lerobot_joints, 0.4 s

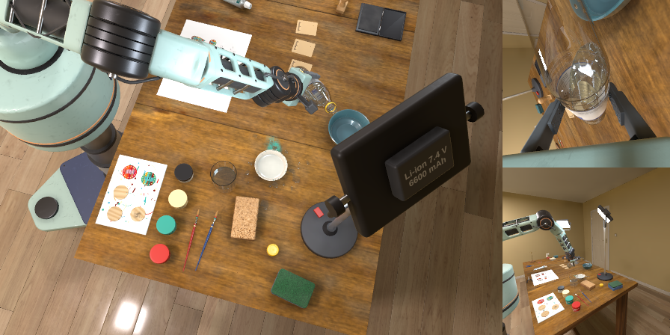R joints 65 68 33 88 -131 -10 -35, 624 -384 992, 67 9 -73, -68 -31 -66, 59. Torso joints 347. Camera 192 -790 1980, 16 27 -95, 86 -50 0
{"j1.pos": 64.8, "j2.pos": 68.1, "j3.pos": 32.9, "j4.pos": 88.2, "j5.pos": -131.0, "j6.pos": -10.1, "j7.pos": -34.6, "grip.pos": 74, "t1.pos": 346.5}

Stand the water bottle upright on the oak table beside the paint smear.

{"j1.pos": 81.0, "j2.pos": 76.4, "j3.pos": 53.8, "j4.pos": 100.7, "j5.pos": -133.3, "j6.pos": 19.4, "j7.pos": -33.8, "grip.pos": 66, "t1.pos": 346.5}
